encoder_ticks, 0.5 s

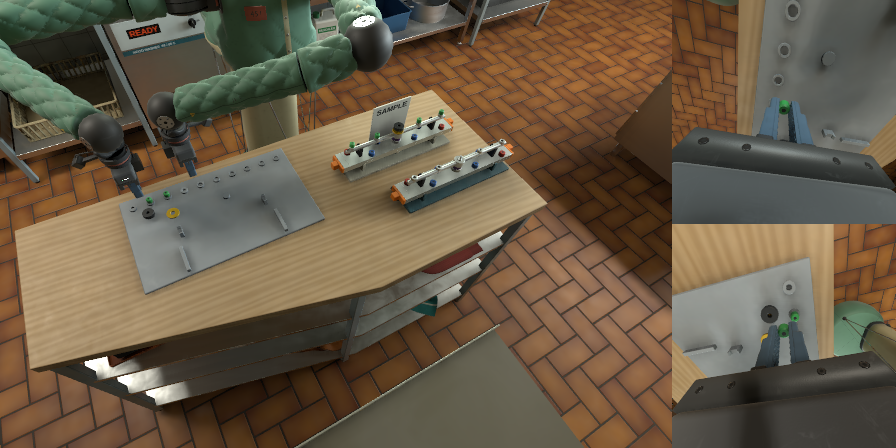R joints 105 84 -112 123 87 -83 -60, 576 -506 95, 0 0 -100, -99 -15 0, 14. L joints 99 -8 -103 95 97 -75 20, 548 -358 99, 1 0 -100, 99 15 1, 14. Torso joints 630. Base. Camera 1357 -248 938, -50 22 -84, 34 94 5
3245,3008,773,3448,3035,1101,1365,14,3172,1960,880,3131,3150,1192,2276,14,630,0,0,2048

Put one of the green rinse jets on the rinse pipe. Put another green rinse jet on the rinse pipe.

3237,2861,779,3470,3059,1127,1526,0,3202,2109,877,3264,3153,1189,2256,0,630,0,0,2047
